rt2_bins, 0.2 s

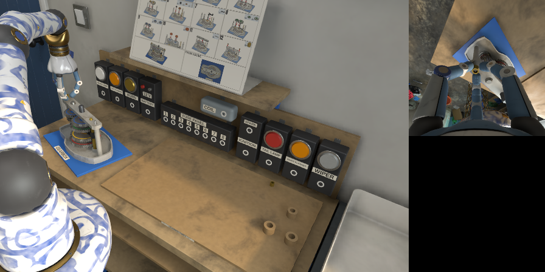R 486 458 162, 0 1 -100, 9 -100 -1, 15, tips 0 -16 146, 12 7 146, -15 8 146. Base. Camera -124 -476 685, 72 42 -55, 54 -84 7

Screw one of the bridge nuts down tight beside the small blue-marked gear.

0 128 128 128 127 128 210 221 128 127 128 128 128 128 128 128 128 128 128 128
